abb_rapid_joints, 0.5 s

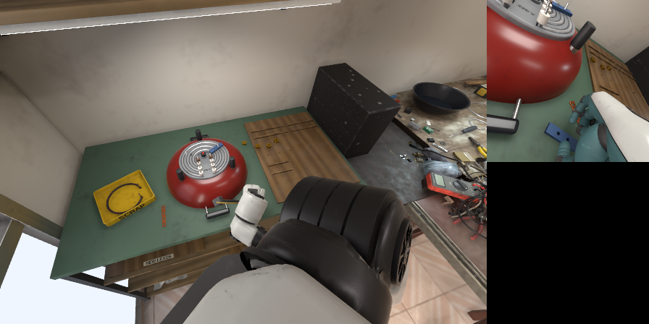R joints -30 11 118 -24 -72 68, 250 -355 27, 0 0 -100, 55 -84 0, 17, tips 17 25 107, 17 69 108, 6 44 74, -10 41 66, -21 40 59. Torso joints 455. Base. Head -51 51. Camera 36 -63 732, 40 -49 -78, -78 -63 0
MoveAbsJ [-29.7,11.1,117.7,-24.4,-71.7,68.2], vmax, fine, tool0;
g_MoveTo 16.5;
Set_thumb [17.3,24.7,106.6];
Set_index [17.0,68.8,107.6];
Set_middle [6.1,43.5,74.1];
Set_ring [-9.8,40.7,65.6];
Set_little [-21.2,39.5,59.1];
Set_torso [455.0];
Set_base [0.0,0.0,0.0];
Set_head [-51.0,50.9];

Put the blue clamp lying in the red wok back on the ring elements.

MoveAbsJ [-29.5,11.0,116.7,-24.7,-71.0,68.7], vmax, fine, tool0;
g_MoveTo 17.1;
Set_thumb [17.3,24.3,106.2];
Set_index [16.9,68.6,107.6];
Set_middle [6.1,43.6,74.3];
Set_ring [-9.9,40.6,65.1];
Set_little [-21.0,39.6,59.0];
Set_base [0.1,-0.2,0.0];
